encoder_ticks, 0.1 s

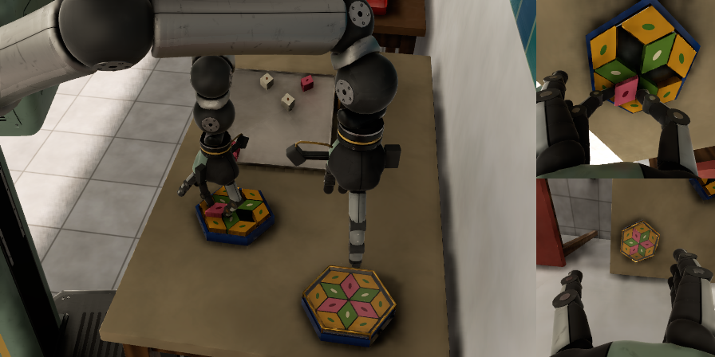R joints 128 29 -140 72 -72 40 35, 630 -342 1092, 0 0 -100, 0 100 0, 126, tips 0 -75 145, 23 74 147, 0 74 147, -23 74 147. L joints 94 0 -113 99 -67 1 -33, 416 -50 848, -1 1 -100, 75 -66 -2, 30, tips 0 24 145, 23 -85 142, 0 -23 147, -23 -88 141. Torso joints 742. Base. Camera 489 -1002 1741, 2 76 -65, 100 -3 0
3506,2376,449,2867,1224,2502,2442,126,0,-75,145,23,74,147,0,74,147,-23,74,147,3122,2050,763,3175,1284,2063,1672,30,0,24,145,23,-85,142,0,-23,147,-23,-88,141,742,0,0,2048

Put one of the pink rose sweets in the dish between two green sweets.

3506,2376,449,2867,1224,2502,2442,126,0,-75,145,23,74,147,0,74,147,-23,74,147,3128,2052,768,3179,1279,2069,1675,38,0,31,145,23,-89,139,0,-28,147,-23,-91,139,742,0,0,2048
